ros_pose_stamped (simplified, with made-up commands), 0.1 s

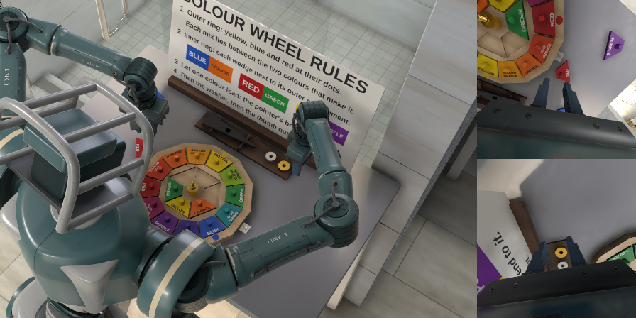R 544 -212 65, 0 0 -100, -100 1 0, 38. L 376 151 113, -1 2 -100, -25 97 2, 27. Base. Camera -296 -528 1401, 47 28 -83, 56 -83 4
right_pose: {position: {x: 0.5442, y: -0.2119, z: 0.0652}, orientation: {x: 0.704, y: -0.710, z: 0.000, w: 0.001}}
right_gripper: {position: 0.0375}
left_pose: {position: {x: 0.3762, y: 0.1506, z: 0.1135}, orientation: {x: 0.128, y: -0.992, z: -0.010, w: 0.004}}
left_gripper: {position: 0.0267}
base: {forward: 0.0000, left: 0.0000, turn_left: 0.000}

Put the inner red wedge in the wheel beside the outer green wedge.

right_pose: {position: {x: 0.5441, y: -0.2116, z: 0.0653}, orientation: {x: 0.704, y: -0.710, z: 0.000, w: 0.001}}
left_pose: {position: {x: 0.3804, y: 0.1663, z: 0.0755}, orientation: {x: 0.158, y: -0.987, z: -0.001, w: -0.001}}
base: {forward: -0.0001, left: 0.0000, turn_left: 0.000}
